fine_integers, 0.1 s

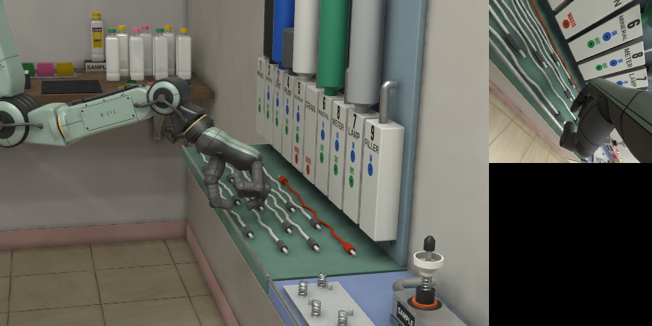R 577 -310 47, -2 -47 -88, 100 -5 0, 12, tips 22 34 129, 24 78 130, 8 52 90, -13 48 79. Camera 163 -1747 552, 27 93 -26, 96 -28 2
57704,-31009,4736,20010,19059,-4947,1188,2206,3428,12855,2352,7830,13018,783,5220,8995,-1345,4830,7945

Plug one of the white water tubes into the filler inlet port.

57942,-30658,3236,19939,19003,-5082,1220,2231,3331,12820,2354,7832,13010,779,5153,8946,-1346,4830,7933
